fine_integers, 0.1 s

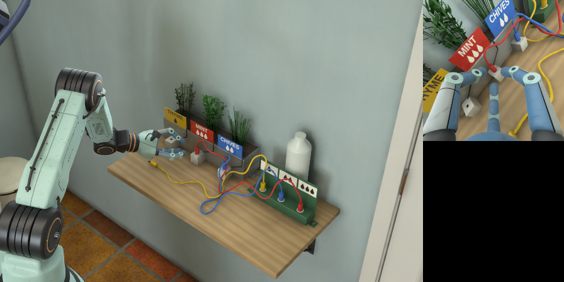R 531 348 80, 92 -20 -34, -40 -37 -84, 29, tips 0 -23 147, 21 12 147, -18 12 147. Base. Camera -115 -1028 1290, 38 69 -62, 87 -49 0
53148,34768,8004,-17684,13727,-14122,2939,0,-2263,14710,2050,1180,14702,-1823,1195,14653,0,0,0

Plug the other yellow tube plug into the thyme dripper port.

51960,35252,8288,-18396,16514,-13022,3021,0,-2264,14713,2085,1144,14683,-1908,1165,14701,-3,2,3
